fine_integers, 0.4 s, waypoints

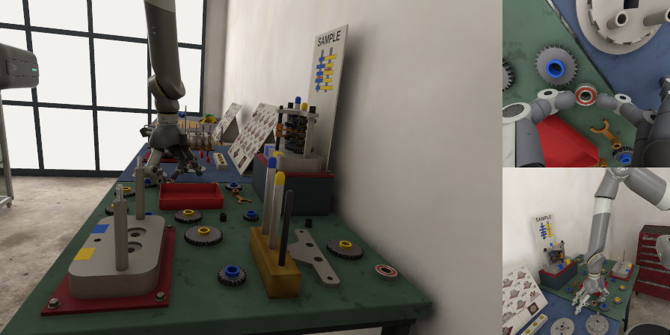R 464 185 16, 3 2 -100, 76 65 4, 28, tips 0 -27 158, 30 113 166, 0 24 159, -30 113 166. Base. Camera 356 -711 300, 37 89 -25, 93 -37 8
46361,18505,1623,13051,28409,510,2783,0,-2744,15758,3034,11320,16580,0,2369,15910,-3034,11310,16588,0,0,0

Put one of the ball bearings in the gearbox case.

44621,11728,6572,15408,27146,492,1278,0,-2189,15570,3034,10708,16991,0,1706,15697,-3034,10699,16999,18,0,-8
